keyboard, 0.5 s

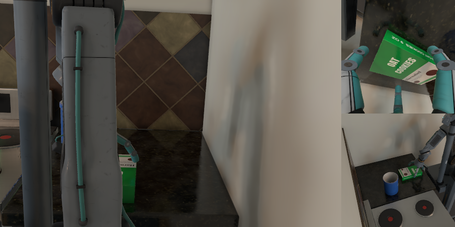R -133 392 885, 26 95 17, -9 -15 98, 139, tips 0 -77 146, 67 39 147, -67 39 147. Camera 448, 1 26 97, 100 -5 0

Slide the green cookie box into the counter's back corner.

> d43 f4 w47 i2 l2
